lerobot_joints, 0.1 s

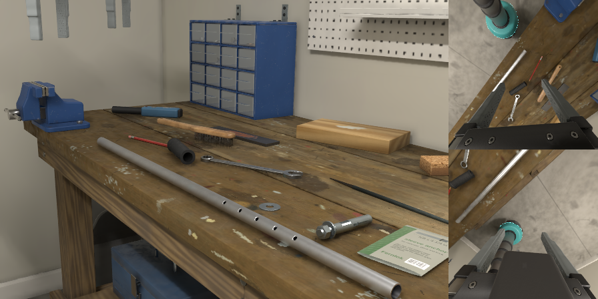R joints 120 38 -103 87 -67 97 -132, 435 -157 295, 0 0 -100, 0 -100 0, 80. L joints 127 46 -110 92 -65 97 -137, 414 206 304, 0 0 -100, 0 100 0, 80. Torso joints 320. Camera 894 -1006 332, -18 95 -25, 98 19 1
{"right_j1.pos": 119.6, "right_j2.pos": 37.8, "right_j3.pos": -102.5, "right_j4.pos": 86.8, "right_j5.pos": -67.2, "right_j6.pos": 97.4, "right_j7.pos": -132.1, "right_grip.pos": 100, "left_j1.pos": 126.9, "left_j2.pos": 45.8, "left_j3.pos": -109.7, "left_j4.pos": 92.0, "left_j5.pos": -64.8, "left_j6.pos": 96.9, "left_j7.pos": -136.7, "left_grip.pos": 100, "t1.pos": 319.8}

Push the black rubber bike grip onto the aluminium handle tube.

{"right_j1.pos": 119.6, "right_j2.pos": 37.8, "right_j3.pos": -102.5, "right_j4.pos": 86.8, "right_j5.pos": -67.2, "right_j6.pos": 97.4, "right_j7.pos": -132.1, "right_grip.pos": 63, "left_j1.pos": 126.9, "left_j2.pos": 45.8, "left_j3.pos": -109.7, "left_j4.pos": 92.0, "left_j5.pos": -64.8, "left_j6.pos": 96.9, "left_j7.pos": -136.7, "left_grip.pos": 75, "t1.pos": 319.8}
